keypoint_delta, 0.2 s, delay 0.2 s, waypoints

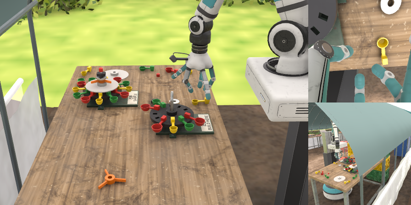R 166 619 1330, 0 100 -1, 86 0 52, 43, tips 0 -30 147, 113 -37 129, 18 24 146, -17 24 146, -113 -37 129. Base. Camera 722, 0 46 89, 100 1 0

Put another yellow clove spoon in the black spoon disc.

R531533541497500518502500485t500500499i499500500m500500500r500500500l500500500 B500500500
